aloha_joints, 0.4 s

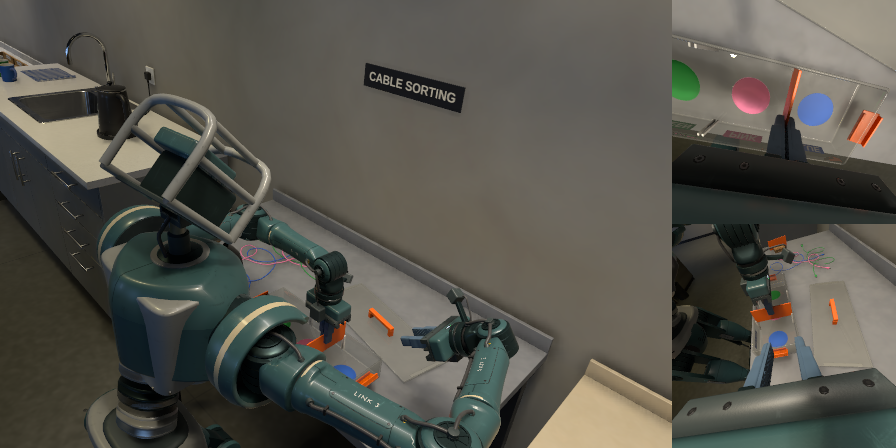R joints 94 82 -97 102 -33 72 -83, 401 -277 210, 1 84 -54, 100 0 1, 31. L joints 80 6 -87 99 -100 93 93, 360 -61 85, 0 -1 -100, -1 -100 1, 2. Torso joints 360. Base. Camera -323 -706 917, 64 60 -48, 71 -70 7
[1.393, 0.102, -1.527, 1.735, -1.746, 1.619, 1.619, 0.02, 1.647, 1.438, -1.696, 1.778, -0.583, 1.251, -1.440, 0.28, 0.360, 0.000, 0.000, 0.000]

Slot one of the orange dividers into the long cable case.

[1.365, 0.102, -1.556, 1.726, -1.779, 1.590, 1.614, 0.00, 1.647, 1.438, -1.696, 1.778, -0.583, 1.251, -1.440, 0.28, 0.360, 0.000, 0.000, 0.000]
